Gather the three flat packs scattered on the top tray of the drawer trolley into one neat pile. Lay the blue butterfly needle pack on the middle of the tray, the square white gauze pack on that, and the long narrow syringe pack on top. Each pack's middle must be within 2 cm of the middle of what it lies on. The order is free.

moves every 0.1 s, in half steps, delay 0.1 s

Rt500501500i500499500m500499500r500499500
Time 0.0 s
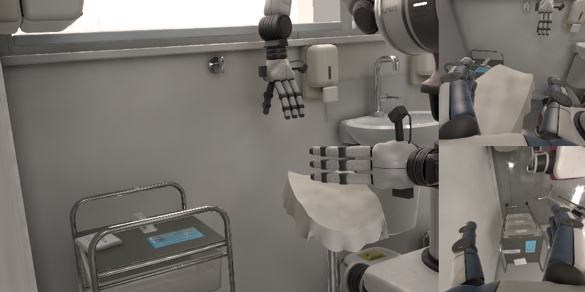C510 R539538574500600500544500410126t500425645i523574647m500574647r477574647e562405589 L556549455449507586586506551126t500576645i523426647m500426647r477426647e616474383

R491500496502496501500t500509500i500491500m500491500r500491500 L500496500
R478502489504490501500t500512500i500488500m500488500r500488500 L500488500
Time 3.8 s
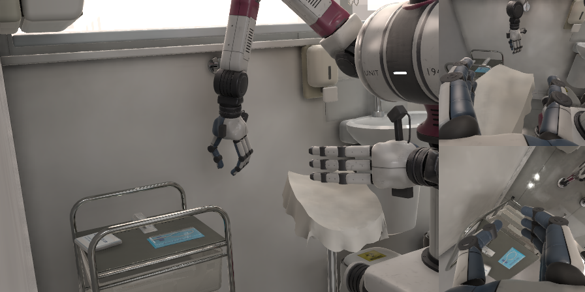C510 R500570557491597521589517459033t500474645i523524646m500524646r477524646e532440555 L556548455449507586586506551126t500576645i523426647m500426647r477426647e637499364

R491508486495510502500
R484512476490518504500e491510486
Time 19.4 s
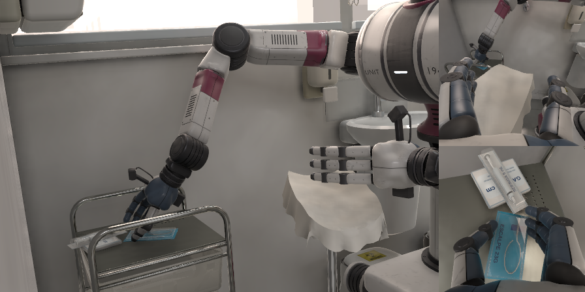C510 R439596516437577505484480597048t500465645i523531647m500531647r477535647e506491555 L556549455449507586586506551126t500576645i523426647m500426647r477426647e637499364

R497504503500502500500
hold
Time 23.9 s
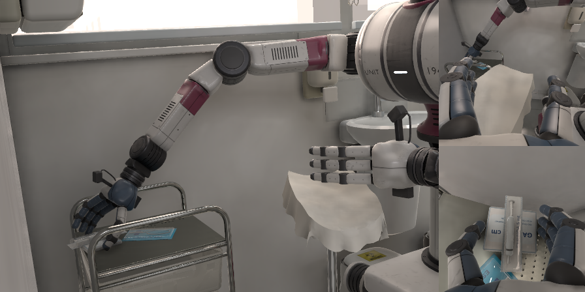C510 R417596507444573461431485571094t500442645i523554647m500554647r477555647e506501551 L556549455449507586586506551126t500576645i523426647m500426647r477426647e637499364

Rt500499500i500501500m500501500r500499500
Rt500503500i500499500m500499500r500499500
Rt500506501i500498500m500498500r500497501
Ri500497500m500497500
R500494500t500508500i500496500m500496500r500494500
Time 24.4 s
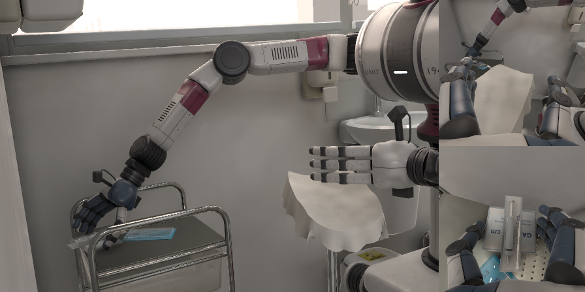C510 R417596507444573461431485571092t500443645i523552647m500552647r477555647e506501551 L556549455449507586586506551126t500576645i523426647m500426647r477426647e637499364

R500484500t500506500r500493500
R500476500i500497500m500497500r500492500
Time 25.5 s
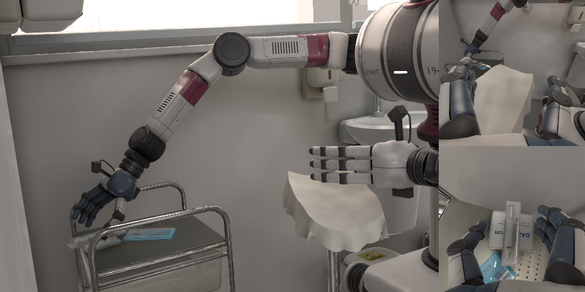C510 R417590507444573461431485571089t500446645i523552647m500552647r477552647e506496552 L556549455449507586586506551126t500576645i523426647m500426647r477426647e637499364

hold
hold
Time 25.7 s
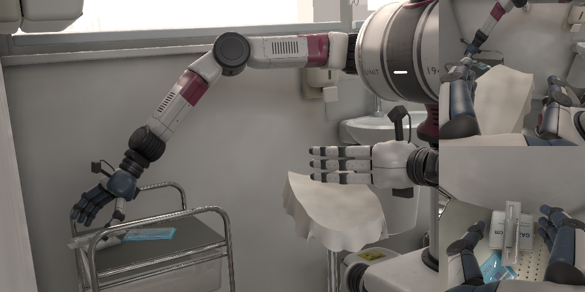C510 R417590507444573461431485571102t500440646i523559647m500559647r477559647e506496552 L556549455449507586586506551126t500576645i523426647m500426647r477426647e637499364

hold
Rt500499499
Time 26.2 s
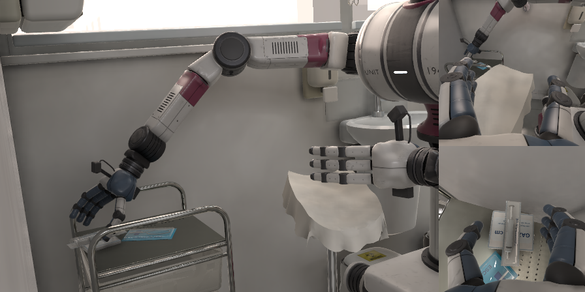C510 R417590507444573461431485571106t500437645i523561647m500561647r477561647e506496552 L556549455449507586586506551126t500576645i523426647m500426647r477426647e637499364

R501508507
R501514509
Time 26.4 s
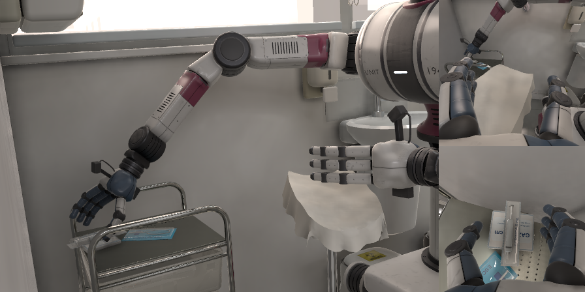C510 R417591508444573461431485571106t500437645i523561647m500561647r477561647e506496552 L556549455449507586586506551126t500576645i523426647m500426647r477426647e637499364

R498520506
R496524499
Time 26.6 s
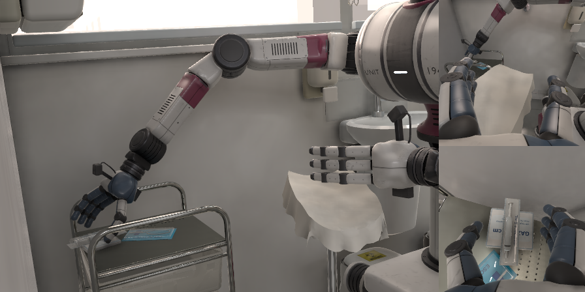C510 R417593509444573461431485571106t500437645i523561647m500561647r477561647e506498552 L556549455449507586586506551126t500576645i523426647m500426647r477426647e637499364

R497522497
R496516499
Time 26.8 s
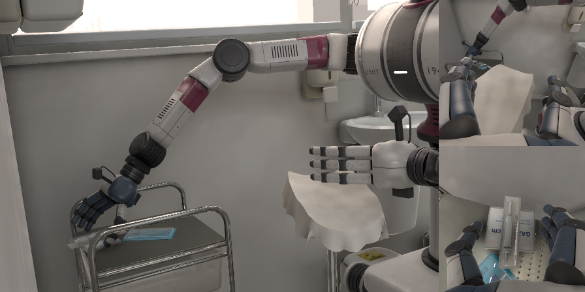C510 R417595508444573461431485571106t500437645i523561647m500561647r477561647e506501552 L556549455449507586586506551126t500576645i523426647m500426647r477426647e637499364

hold
hold
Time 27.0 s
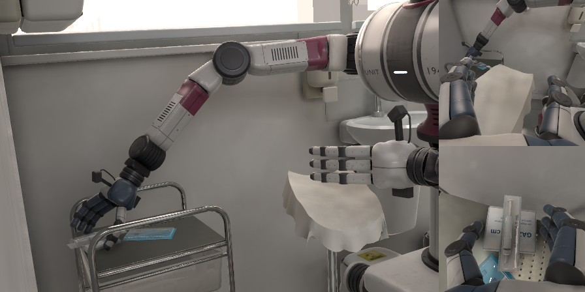C510 R417596508444573461431486571106t500437645i523561647m500561647r477561647e506502551 L556548455449507586586506551126t500576645i523426647m500426647r477426647e637499364

hold
R500502500t500506500i500496500m500496500r500495500
R500504500
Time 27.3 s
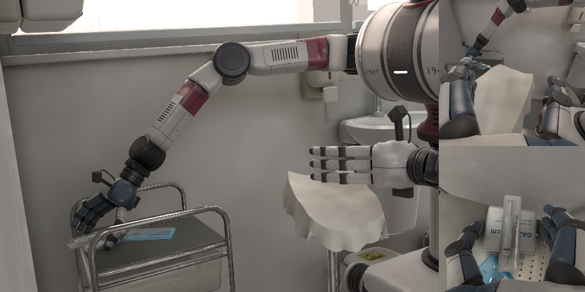C510 R417596508444573461431486571106t500437645i523561647m500561647r477560647e506502551 L556549455449507586586506551126t500576645i523426647m500426647r477426647e637499364

Ri500496500m500496500r500495500
R500502500i500496500m500496500r500495500
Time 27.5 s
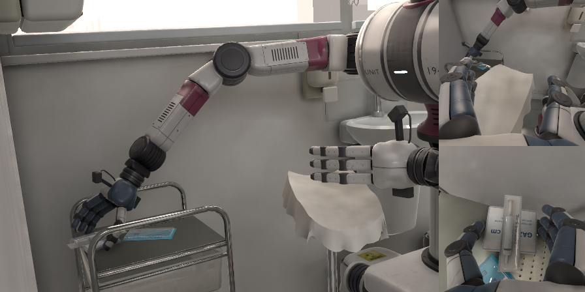C510 R417596508444573460431486571099t500441644i523558647m500558647r477557647e506502551 L556549455449507586586506551126t500576645i523426647m500426647r477426647e637499364

R499492502i500496500m500496500r500495500
R499480502t500503500i500496500m500496500
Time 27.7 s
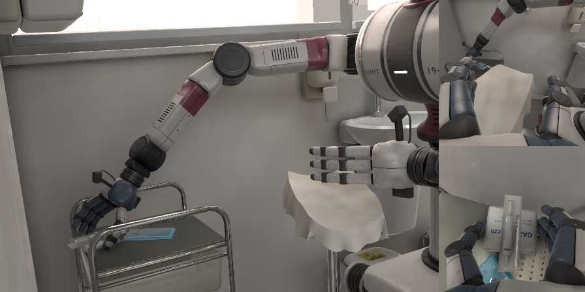C510 R417596508444573461431486571096t500441645i523556647m500556647r477555646e506502552 L556549455449507586586506551126t500576645i523426647m500426647r477426647e637499364

R498470499t500500501i500501500m500501500r500499500
R501472498t500504501i500499500m500499500r500498500
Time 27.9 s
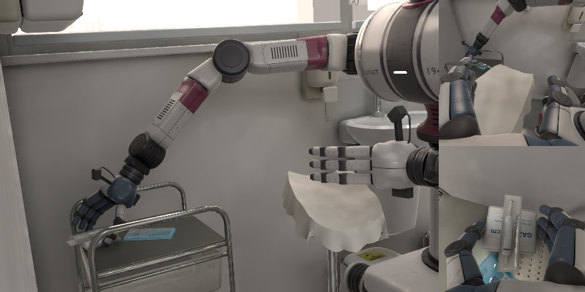C510 R417593508444573461431486571095t500442645i523554647m500554647r477555646e506499552 L556548455449507586586506551126t500576645i523426647m500426647r477426647e637499364

R500482500t500506501i500499500m500499500r500497500
hold
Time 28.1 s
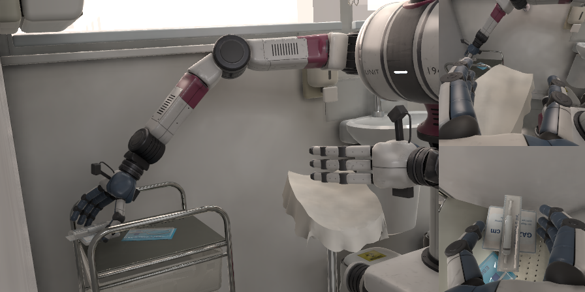C510 R417591508444573461431485571094t500442645i523554647m500554647r477555646e506497552 L556549455449507586586506551126t500576645i523426647m500426647r477426647e637499364

Rt500507500i500496500m500496500r500494500
Rr500492500
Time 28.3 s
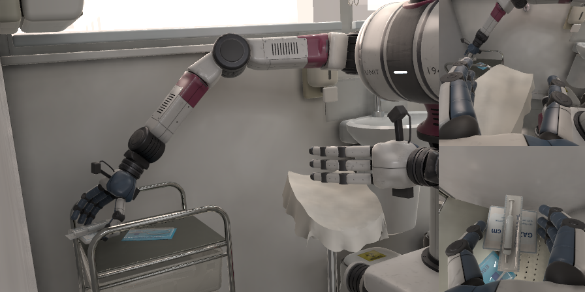C510 R417591508444573461431485571092t500444645i523553647m500553647r477556646e506497552 L556549455449507586586506551126t500576645i523426647m500426647r477426647e637499364

R501500498500502500500r500491501
R510498502500508500500t500506500i500497500m500497500r500490501
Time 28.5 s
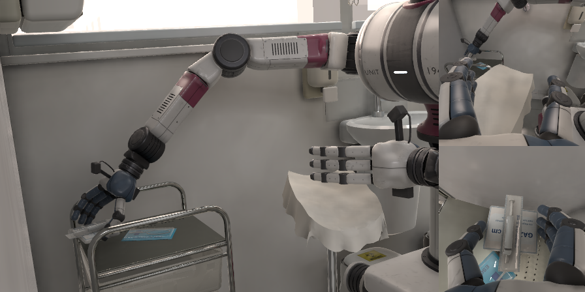C510 R417591508444573461431485571089t500444645i523551647m500551647r477555646e506497552 L556549455449507586586506551126t500576645i523426647m500426647r477426647e637499364

R521496506500514500500
R539494511500524500500
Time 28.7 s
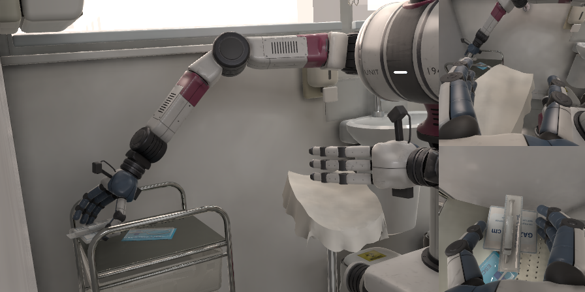C510 R419590509442573464435485575088t500444645i523550647m500550647r477555646e506494555 L556549455449507586586506551126t500576645i523426647m500426647r477426647e637499364

R551494512501532498500r500492501
R559490513501538498500t500504501i500501500m500501500r500493501
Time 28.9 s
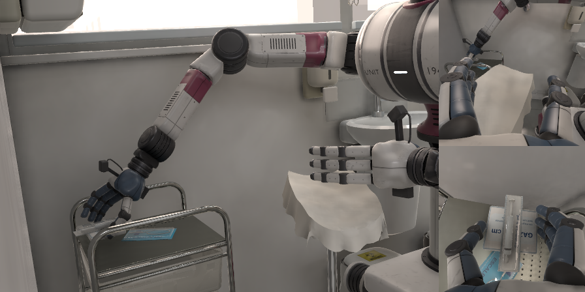C510 R424590510438573471444485582087t500444645i523549647m500549647r477555646e506493562 L556548455449507586586506551126t500576645i523426647m500426647r477426647e637499364

R561492514500540500500t500503501
R563494515500540500500t500502500i500502500m500502500e504500534
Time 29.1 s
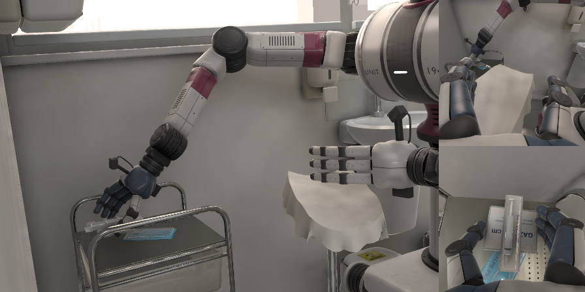C510 R430588512435573480457485589088t500444645i523549647m500549647r477555646e507492568 L556549455449507586586506551126t500576645i523426647m500426647r477426647e637499364

R563500515500540500500t500502500r500494500e502502516
R561506516500540500500t500502500
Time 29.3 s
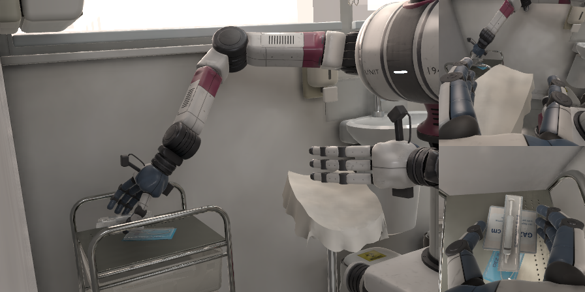C510 R437588514432573490470486594090t500443645i523550647m500550647r477555646e507492570 L556548455449507586586506551126t500576645i523426647m500426647r477426647e637499364

R557512514500538500500i500501500m500501500
R541522510500528500500r500496501
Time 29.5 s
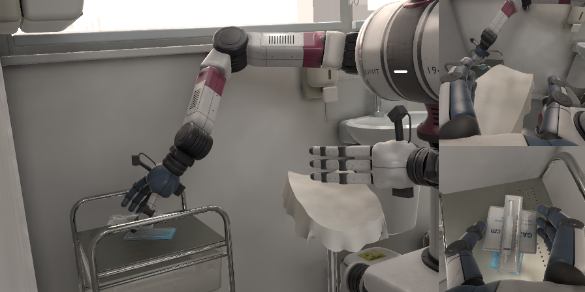C510 R443589516431573499484486598091t500443645i523551647m500551647r477554646e507492569 L556549455449507586586506551126t500576645i523426647m500426647r477426647e637499364

R526530506501518498500i500501500m500501500
R511530504
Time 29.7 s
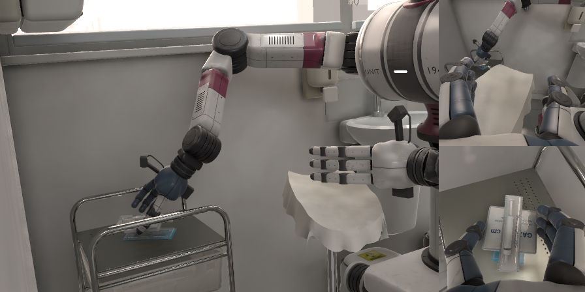C510 R446592516432573504490486599091t500443645i523551647m500551647r477555646e507494568 L556549455449507586586506551126t500576645i523426647m500426647r477426647e637499364

R504522501t500504500r500494500
R502514501t500505501i500499500m500499500r500493500
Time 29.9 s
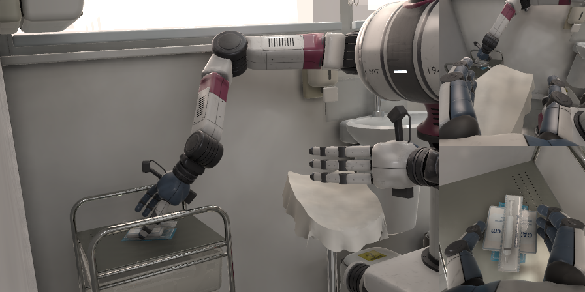C510 R446594517432573505491486599091t500443645i523551647m500551647r477555647e506496567 L556549455449507586586506551126t500576645i523426647m500426647r477426647e637499364

Rt500506501i500498500m500498500
R500502500
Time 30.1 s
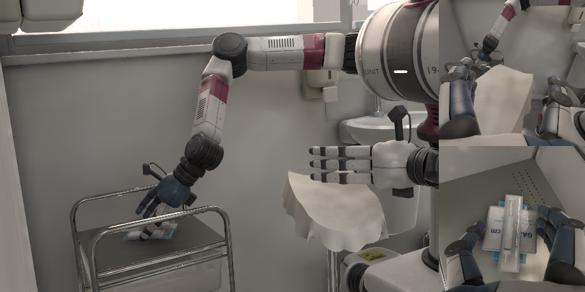C510 R447595517432573505491486599089t500444645i523550647m500550647r477555646e506496567 L556549455449507586586506551126t500576645i523426647m500426647r477426647e637499364

Ri500499500m500499500
Rt500504500r500495500
R500500500t500501500r500498500
Rt500499500i500501500m500501500r500501500
R499498502t500497500i500503500m500503500r500502500
R500496500t500496500i500505500m500505500r500503500
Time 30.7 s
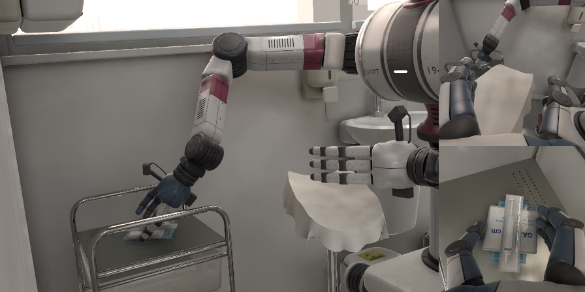C510 R447595517432573505491486599090t500443645i523550647m500550647r477556646e506496567 L556549455449507586586506551126t500576645i523426647m500426647r477426647e637499364

R500494500t500495500i500506500m500506500r500504500
R498490499t500489500i500513500m500513500r500510500
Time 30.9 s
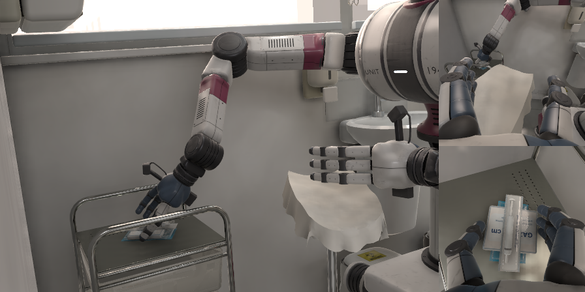C510 R447594517432573505491486599094t500441645i523553647m500553647r477558646e506496567 L556549455449507586586506551126t500576645i523426647m500426647r477426647e637499364

R500482500t500491501i500515500m500515500r500512501
R500470500i500513500m500513500r500508501
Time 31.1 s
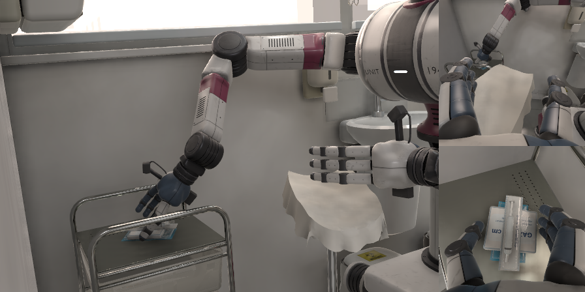C510 R446593517432573505491486599106t500436645i523560647m500560647r477563646e507494567 L556549455449507586586506551126t500576645i523426647m500426647r477426647e637499364

R497452501t500495500r500504500
R496438500
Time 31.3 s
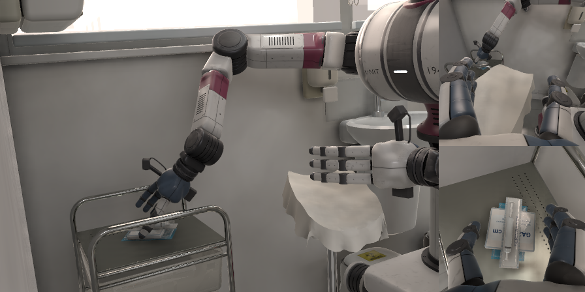C510 R446589517432573505491486599119t500432645i523569647m500569647r477569647e507491569 L556549455449507586586506551126t500576645i523426647m500426647r477426647e637499364

R482426501
R468424500
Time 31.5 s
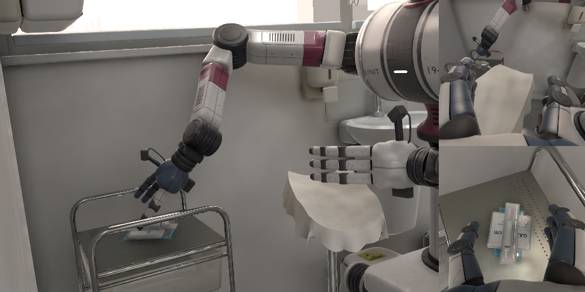C510 R446582517432573505491486599122t500430645i523570647m500570647r477569646e508486570 L556548455449507586586506551126t500576645i523426647m500426647r477426647e637499364

R465440501
R471464501
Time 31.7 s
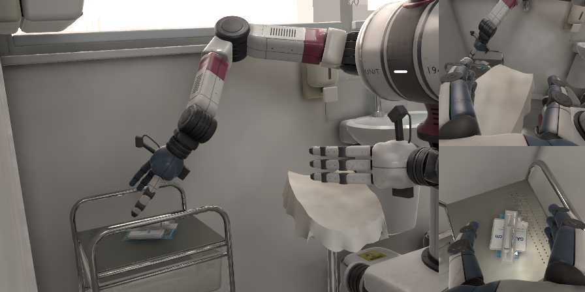C510 R442574517432573505491486599123t500429645i523570647m500570647r477569646e509483571 L556548455449507586586506551126t500576645i523426647m500426647r477426647e637499364

R482482501
hold
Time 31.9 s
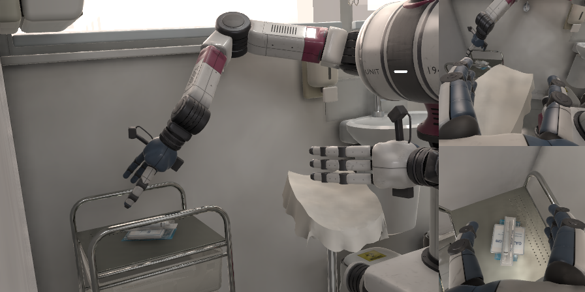C510 R439571517432573505491486599124t500429645i523570647m500570647r477569646e509482571 L556549455449507586586506551126t500576645i523426647m500426647r477426647e637499364

hold
hold
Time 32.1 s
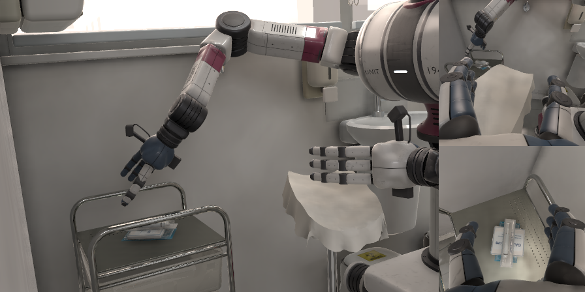C510 R439571517432573505491486599124t500429645i523570647m500570647r477569646e509482571 L556549455449507586586506551126t500576645i523426647m500426647r477426647e637499364

hold
hold
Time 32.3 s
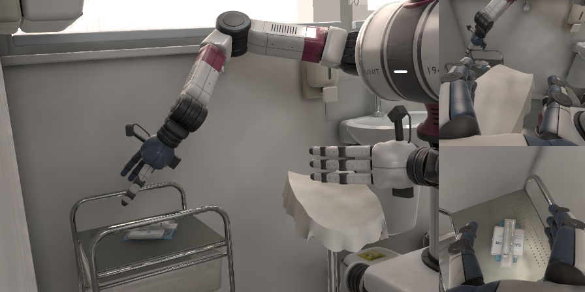C510 R439571517432573505491486599124t500429645i523570647m500570647r477569646e509482571 L556549455449507586586506551126t500576645i523426647m500426647r477426647e637499364

hold
hold
